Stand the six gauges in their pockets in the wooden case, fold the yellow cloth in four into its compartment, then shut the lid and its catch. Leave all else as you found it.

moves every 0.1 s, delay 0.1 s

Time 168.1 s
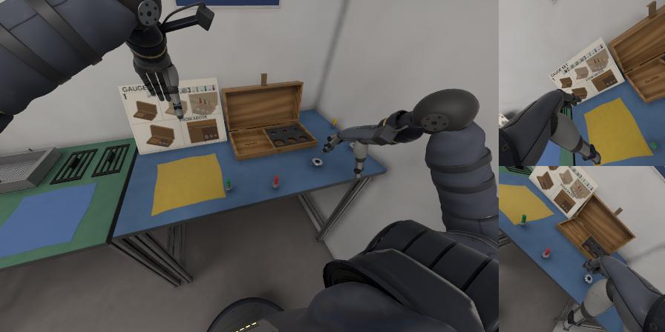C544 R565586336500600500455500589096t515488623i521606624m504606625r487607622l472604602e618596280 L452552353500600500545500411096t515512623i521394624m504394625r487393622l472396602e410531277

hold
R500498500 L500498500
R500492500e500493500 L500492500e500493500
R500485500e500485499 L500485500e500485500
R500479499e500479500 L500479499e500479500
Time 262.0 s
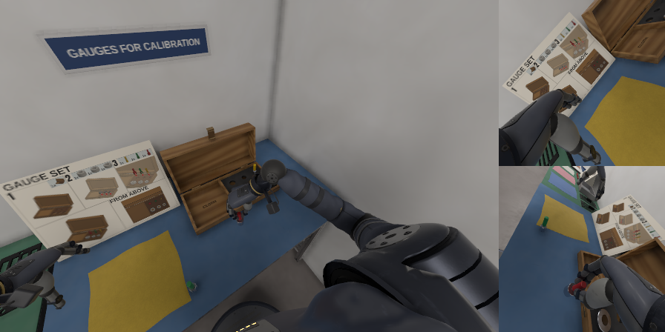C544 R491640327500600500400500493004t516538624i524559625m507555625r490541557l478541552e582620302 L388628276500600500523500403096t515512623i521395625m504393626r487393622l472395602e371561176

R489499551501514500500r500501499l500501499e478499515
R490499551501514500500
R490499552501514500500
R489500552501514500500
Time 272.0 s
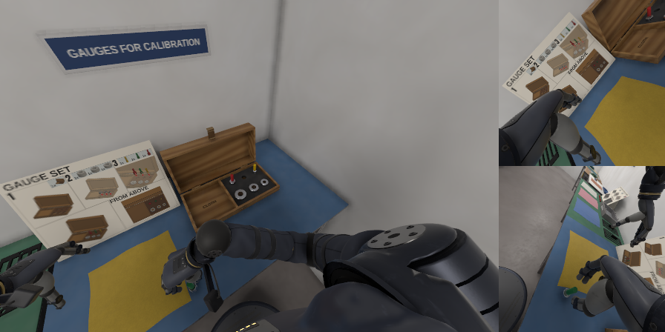C544 R457642274500600500404500471032t515523624i523570625m507570625r490540566l478539559e547634293 L388628276500600500523500403096t515512623i521395625m504393626r487393622l472395602e372561176

hold
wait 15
R499510502
R499520503e510503493
R500525502e512504491
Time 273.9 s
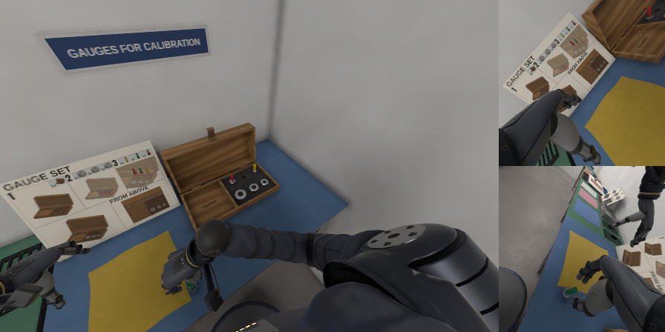C544 R457645275500600501404500471032t515523624i523570625m507570625r490540566l478539559e549634292 L388628276500600500523500403096t515512623i521395625m504393626r487393622l472395602e372561176

R500523501
R500514500
R501505500
hold
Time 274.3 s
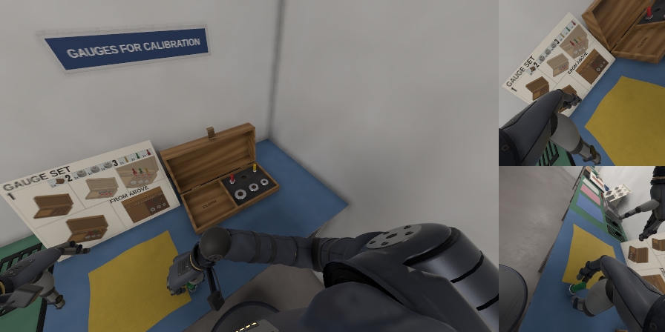C544 R457652275500600500404500471032t515523624i523570625m507570625r490540566l478539559e552635290 L388628276500600500523500403096t515512623i521395625m504393626r487393622l472395602e371561176

Rt500504500i500496500m500496500
Rt500505500i500495500m500495500
R500500500t500505500m500495500
Rt500505500i500495500m500495500
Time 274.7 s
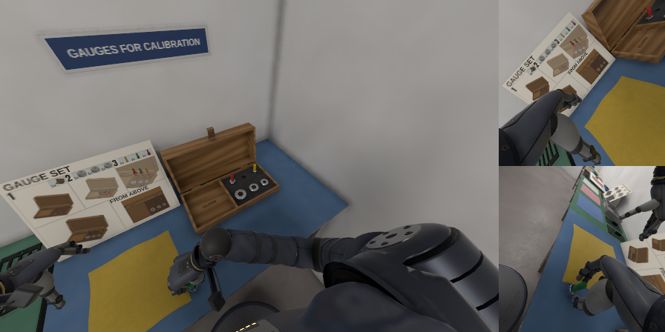C544 R457652275500600500404500471024t515527624i523566625m506566625r490540566l478539559e552635290 L388628276500600500523500403096t515512623i521395625m504393626r487393622l472395602e371561176

Rt500504500i500495500m500495500
Rt500504500i500495500m500495500
Rt500504500i500495500m500495500
Rt500504500i500495500m500495500
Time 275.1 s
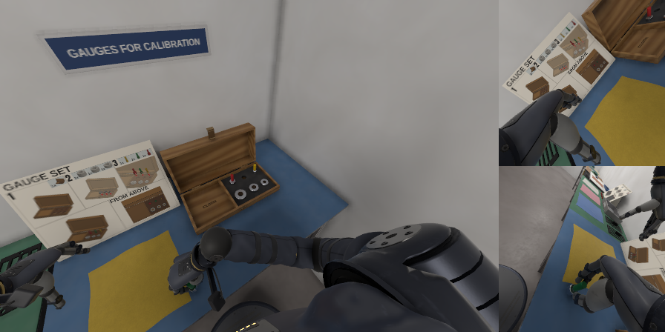C544 R457652275500600500404500471014t515532624i523561625m506561625r490540566l478539559e552635290 L388628276500600500523500403096t515512623i521395625m504393626r487393622l472395602e372561176

Rt500504500i500495500m500495500
Rt500505500i500494500m500494500
Rt500504499i500498499m500498499
Rt501510496i499496498m499496497r500500498l501500499
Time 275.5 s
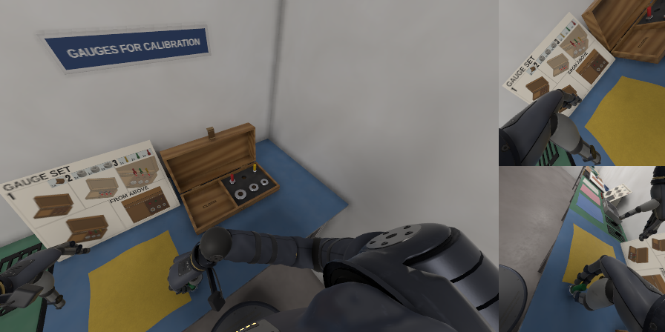C544 R457652275500600500404500471007t515534625i524556626m507556626r490540566l478539559e552635290 L388628276500600500523500403096t515512623i521395625m504393626r487393622l472395602e372561176

Rt502517494i498494497m499494496r500500497l501501497
Rt502517494i498492497m499492496
R500497500i498490496r500500497
R501483501r500500497l500500498
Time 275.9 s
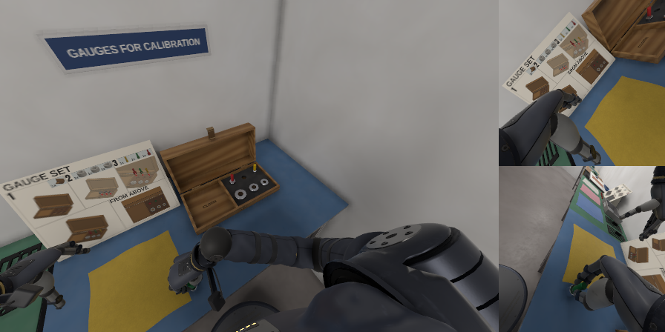C544 R457652275500600500404500471005t515537624i524557626m506556625r490540564l479540557e552635290 L388628276500600500523500403096t515512623i521395625m504393626r487393622l472395602e372561176

R502469506500501500500l500500498
R507469523500504500500r500500497l500501498
R512478539499507500500
R516489549500508500500r500501497l500501498
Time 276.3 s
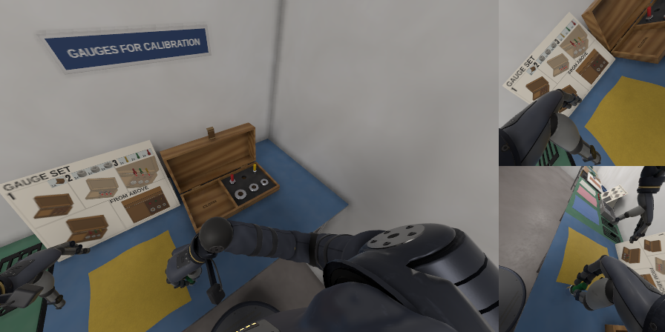C544 R458643279500600501404500473004t515536624i524556625m506555625r490540561l479540555e550633294 L388628276500600500523500403096t515512623i521395625m504393626r487393622l472395602e372561176

R518496552500509500500
R518500553500510500500
R517500553500510500500t501516494r500501498l500501498e520491509
R517500553500509500500
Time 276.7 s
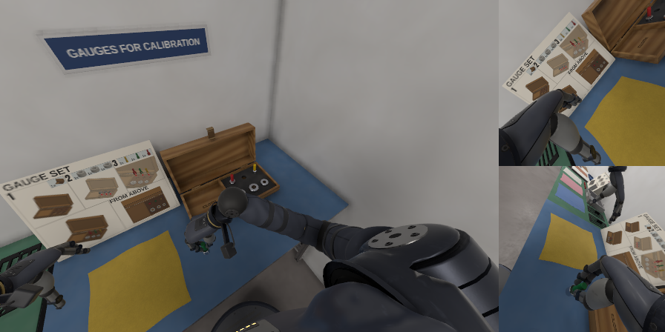C544 R466640304500600500401500488004t515536624i524556625m506555625r490541558l478541553e561628302 L388628276500600500523500403096t515512623i521395625m504393626r487393622l472395602e371561176

R517500553500509500500
R518500554501510499500r499501499
R518499553501510500500
R518500553500509500500
